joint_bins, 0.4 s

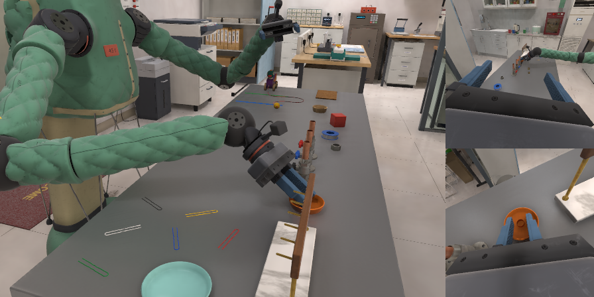R joints 41 58 -38 98 -152 60 49, 925 -536 22, 80 -20 -56, -25 -97 0, 27. L joints 47 42 -28 116 103 -46 142, 749 102 294, 29 -96 -7, -94 -27 -21, 110. Torso joints 531. Camera 950 -1197 387, -27 88 -38, 95 30 2

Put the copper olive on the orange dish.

132 130 130 133 133 135 126 63 128 128 128 128 128 128 128 255 128
